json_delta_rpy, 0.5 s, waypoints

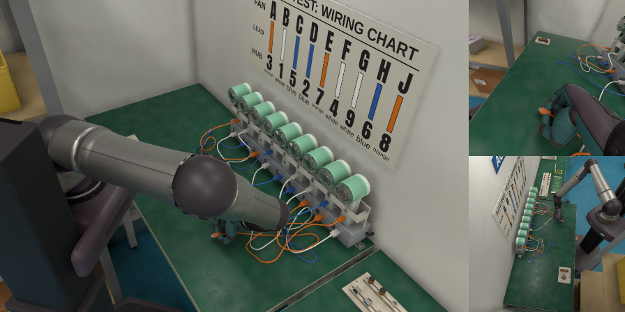R 200 -275 8, -23 35 -91, 83 55 0, 2, tips 18 34 106, 18 58 108, 6 44 66, -10 40 59, -21 40 53. Base. Camera -459 -472 901, 73 17 -66, 24 -97 1

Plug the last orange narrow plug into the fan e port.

{"arm": {"position": {"x": 12.9, "y": 1.6, "z": 38.2}, "rotation": {"roll": 0.4, "pitch": 0.0, "yaw": 24.4}, "grip": 0.00, "thumb": {"thumb_x": 0.0, "thumb_y": 4.2, "thumb_z": -2.1}, "index": {"index_x": 1.0, "index_y": -7.1, "index_z": -4.1}, "middle": {"middle_x": 0.0, "middle_y": 1.0, "middle_z": -3.1}, "ring": {"ring_x": 0.0, "ring_y": 1.5, "ring_z": -2.9}, "little": {"little_x": -0.1, "little_y": 1.5, "little_z": -1.9}}}
